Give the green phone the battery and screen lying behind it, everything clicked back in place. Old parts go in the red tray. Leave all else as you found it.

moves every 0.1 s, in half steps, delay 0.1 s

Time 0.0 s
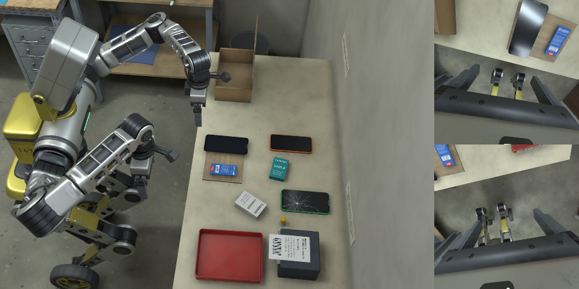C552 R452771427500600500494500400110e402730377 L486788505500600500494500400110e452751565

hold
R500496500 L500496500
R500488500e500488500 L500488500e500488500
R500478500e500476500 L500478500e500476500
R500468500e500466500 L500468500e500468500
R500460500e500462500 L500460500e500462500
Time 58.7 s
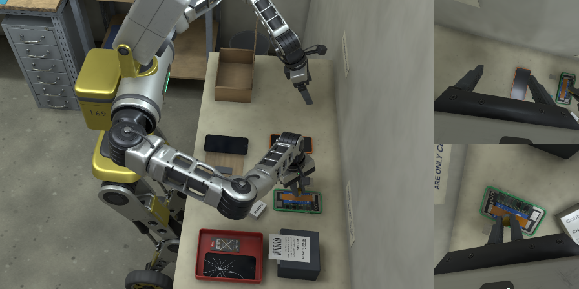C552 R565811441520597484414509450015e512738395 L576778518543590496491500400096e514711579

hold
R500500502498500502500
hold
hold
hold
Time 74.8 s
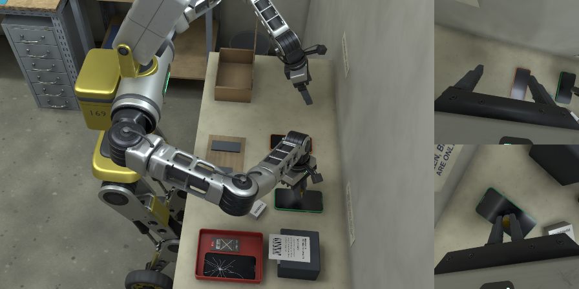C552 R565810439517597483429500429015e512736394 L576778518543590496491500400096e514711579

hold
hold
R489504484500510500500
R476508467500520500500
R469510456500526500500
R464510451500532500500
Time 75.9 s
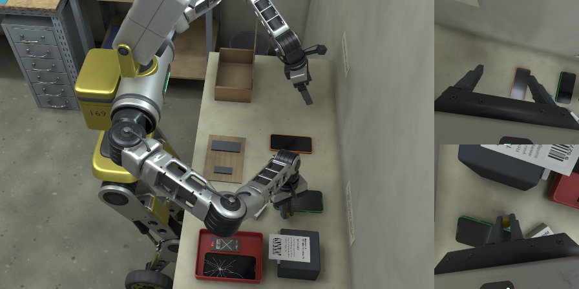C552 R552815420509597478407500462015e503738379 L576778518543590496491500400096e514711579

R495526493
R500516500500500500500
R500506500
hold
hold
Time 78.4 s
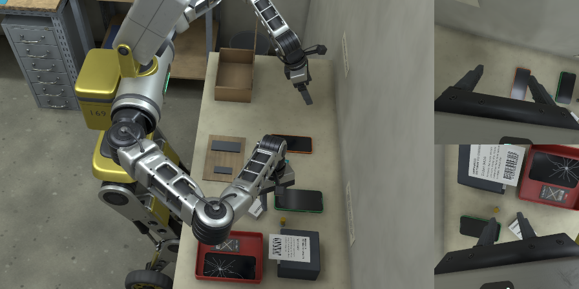C552 R541794419509597477406500466044e498728372 L576778518543590496491500400096e514711579

hold
hold
hold
hold
hold
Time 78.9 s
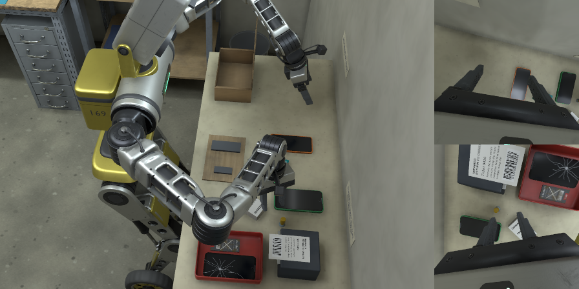C552 R541794419509597477406500466044e498728372 L576778518543590496491500400096e514711579

done
